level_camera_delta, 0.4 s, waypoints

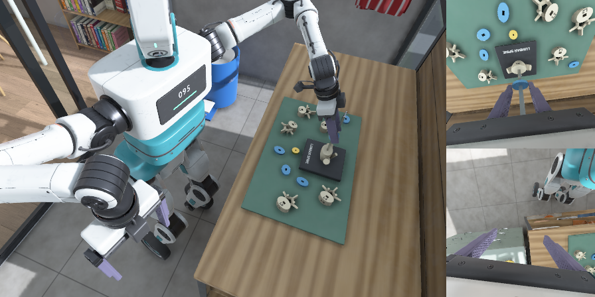R -160 609 210, 0 100 0, 60 0 80, 128. L 390 726 628, 41 90 -16, 37 0 93, 45. Base. Camera 889, 2 79 61, 100 -2 0

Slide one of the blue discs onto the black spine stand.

R500500500 L500565499500500500497 B500500500
